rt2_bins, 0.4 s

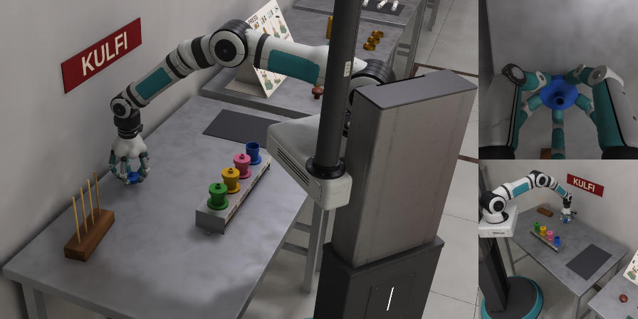R 558 462 30, 0 0 -100, -100 2 0, 45, tips 0 -29 145, 29 -10 146, 19 25 146, -19 25 146, -28 -10 146. Base. Camera -965 883 1123, 74 -39 -55, -44 -90 4

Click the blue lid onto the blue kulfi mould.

0 110 72 165 128 128 109 206 128 128 128 128 128 128 127 128 128 128 128 128 128 129 128 128 128 128
